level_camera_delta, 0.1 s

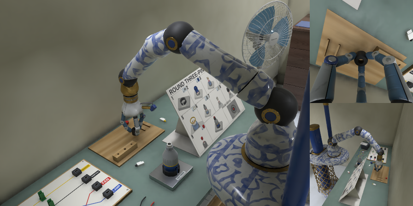R -145 730 1014, -1 100 0, -66 -1 -75, 28, tips 0 -23 146, 19 10 146, -18 11 146. Base. Camera 795, -4 51 86, 100 8 0

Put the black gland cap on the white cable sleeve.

R500441495501479499485t500515494i481489490m518489490 B500500500
